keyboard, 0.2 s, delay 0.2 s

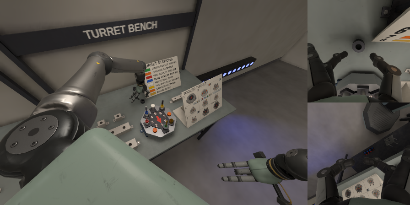R 392 545 48, -6 100 0, -100 -6 3, 18, tips 0 -19 129, 23 102 129, 0 17 131, -23 102 129. L -102 677 625, -1 100 -2, 91 1 41, 56, tips 0 38 145, 23 -102 129, 0 -36 147, -23 -102 129. Base. Head 32 50. Camera 747, 0 77 64, 100 0 0

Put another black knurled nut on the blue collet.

R> x1 L> f1
